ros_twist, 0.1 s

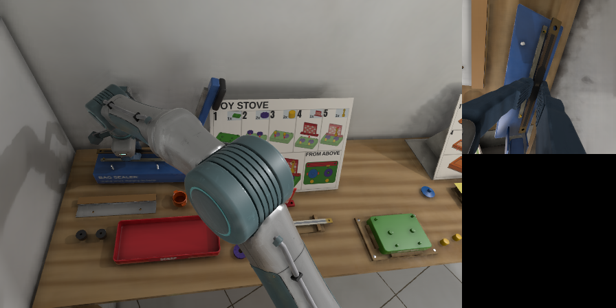R 758 5 103, 27 -18 -95, 77 -56 32, 12. Base. Camera 219 172 752, 43 -46 -78, -65 -76 9

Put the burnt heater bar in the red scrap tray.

twist: {linear: {x: -0.038, y: 0.025, z: 0.035}, angular: {x: 0.01, y: -0.27, z: 0.05}}
gripper: {position: 0.009}
cmd_vel: {linear: {x: 0.000, y: 0.000}, angular: {z: 0.00}}
